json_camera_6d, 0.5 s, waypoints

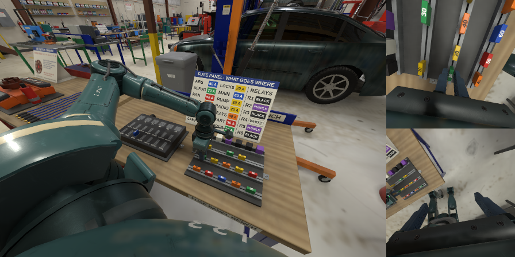R 395 9 65, 0 77 64, 73 44 -52, 110. L 41 112 553, 0 77 64, -42 58 -70, 16. Base. Head 43 40. Camera 488, 0 -77 -64
{"right": {"position": [0.395, 0.009, 0.065], "rotation": [0.683, -0.469, 0.560, 0.730, 0.439, -0.523], "gripper": 0.110}, "left": {"position": [0.041, 0.112, 0.553], "rotation": [0.908, 0.271, -0.319, -0.419, 0.583, -0.697], "gripper": 0.016}, "base": [0.000, 0.000, 0.000], "head": [0.751, 0.698]}

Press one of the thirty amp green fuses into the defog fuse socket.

{"right": {"position": [0.395, 0.008, 0.065], "rotation": [0.683, -0.469, 0.560, 0.730, 0.439, -0.523], "gripper": 0.110}, "left": {"position": [0.041, 0.114, 0.554], "rotation": [0.908, 0.270, -0.319, -0.418, 0.583, -0.696], "gripper": 0.001}, "base": [0.000, 0.000, 0.000], "head": [0.749, 0.697]}
